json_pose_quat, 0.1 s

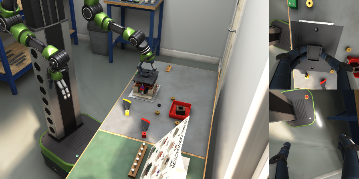R 175 -201 888, 4 -1 -100, 100 -5 4, 126, tips 0 -75 146, 12 74 147, -12 74 147. L 452 259 889, -2 0 -100, 95 30 -2, 32, tips 0 25 144, 12 -25 146, -12 -25 146. Base. Camera 1188 -874 1732, -48 66 -58, 80 60 2
{"right": {"position": [0.175, -0.201, 0.888], "rotation": [0.020, 0.725, 0.688, 0.010], "gripper": 0.126, "thumb": [0.000, -0.075, 0.146], "index": [0.012, 0.074, 0.147], "middle": [-0.012, 0.074, 0.147]}, "left": {"position": [0.452, 0.259, 0.889], "rotation": [0.009, -0.592, -0.806, 0.008], "gripper": 0.032, "thumb": [0.000, 0.025, 0.144], "index": [0.012, -0.025, 0.146], "middle": [-0.012, -0.025, 0.146]}, "base": [0.000, 0.000, 0.000]}

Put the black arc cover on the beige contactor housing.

{"right": {"rotation": [0.021, 0.725, 0.688, 0.010]}, "left": {"position": [0.451, 0.260, 0.886], "rotation": [0.008, -0.592, -0.806, 0.017], "gripper": 0.017, "thumb": [0.000, 0.007, 0.138], "index": [0.012, -0.009, 0.142], "middle": [-0.012, -0.011, 0.142]}}
